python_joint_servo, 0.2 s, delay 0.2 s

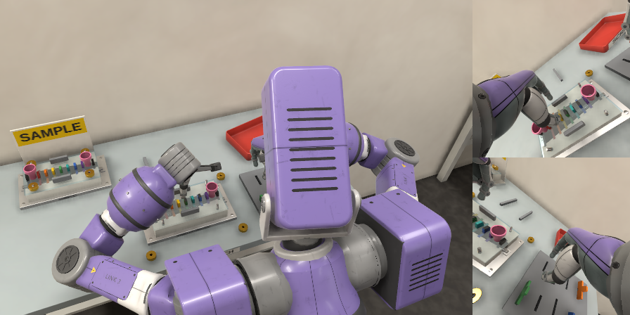R joints 107 44 -60 130 54 -99 67, 493 -103 112, 0 1 -100, 100 9 0, 22, tips 15 21 125, 15 73 126, 6 43 74, -10 41 66. L joints 96 41 -48 128 48 -105 59, 504 120 111, 1 0 -100, -100 7 -1, 22, tips 14 -21 124, 15 -73 125, 6 -43 74, -10 -40 66. Torso joints 280. Camera -231 289 953, 65 -29 -70, -37 -93 4
right.servo_j([1.860, 0.768, -1.050, 2.264, 0.934, -1.727, 1.174])
right.gripper.move(0.022)
right.move_thumb(0.015, 0.021, 0.125)
right.move_index(0.015, 0.073, 0.126)
right.move_middle(0.006, 0.043, 0.074)
right.move_ring(-0.010, 0.041, 0.066)
left.servo_j([1.678, 0.714, -0.831, 2.238, 0.839, -1.826, 1.029])
left.gripper.move(0.022)
left.move_thumb(0.014, -0.021, 0.124)
left.move_index(0.015, -0.073, 0.125)
left.move_middle(0.006, -0.043, 0.074)
left.move_ring(-0.010, -0.040, 0.066)
torso.move(0.280)

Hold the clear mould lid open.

right.servo_j([1.873, 0.748, -1.060, 2.246, 0.906, -1.784, 1.240])
right.move_index(0.015, 0.072, 0.126)
right.move_middle(0.006, 0.044, 0.074)
left.servo_j([1.726, 0.687, -0.895, 2.251, 0.829, -1.882, 1.147])
left.move_thumb(0.015, -0.021, 0.124)
